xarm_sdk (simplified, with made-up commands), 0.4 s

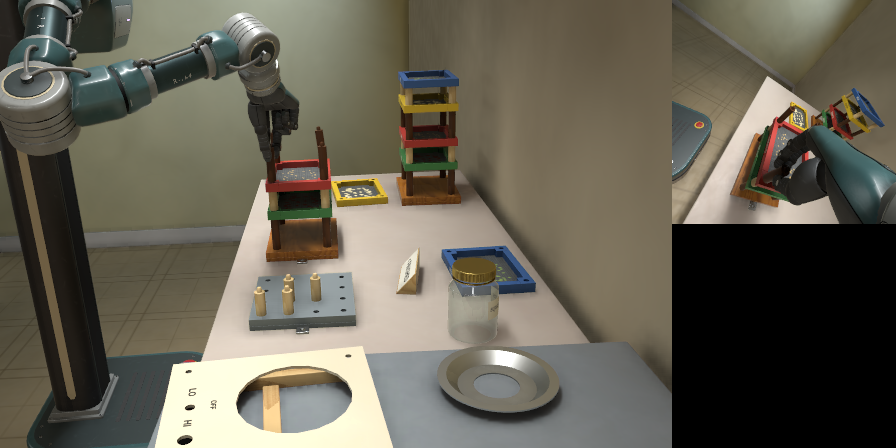R 377 -209 202, 0 0 -100, 25 97 0, 7, tips 15 35 124, 23 56 125, 7 58 125, -10 43 56, -22 41 51. Base. Camera 414 -1373 469, 6 94 -33, 100 -8 -4
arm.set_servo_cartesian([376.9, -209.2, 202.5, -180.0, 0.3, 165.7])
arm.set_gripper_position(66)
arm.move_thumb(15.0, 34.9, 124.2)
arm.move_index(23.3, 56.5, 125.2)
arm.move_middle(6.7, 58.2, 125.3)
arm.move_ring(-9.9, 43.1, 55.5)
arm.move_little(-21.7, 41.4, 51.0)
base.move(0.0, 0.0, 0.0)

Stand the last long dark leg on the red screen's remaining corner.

arm.set_servo_cartesian([375.5, -210.4, 192.7, -179.9, 0.3, 165.7])
arm.set_gripper_position(0)
arm.move_thumb(16.4, 49.8, 119.2)
arm.move_index(22.2, 50.0, 123.0)
arm.move_middle(6.3, 52.0, 122.7)
arm.move_ring(-10.1, 42.5, 55.8)
arm.move_little(-21.1, 40.6, 51.8)
base.move(-0.1, 0.0, 0.0)
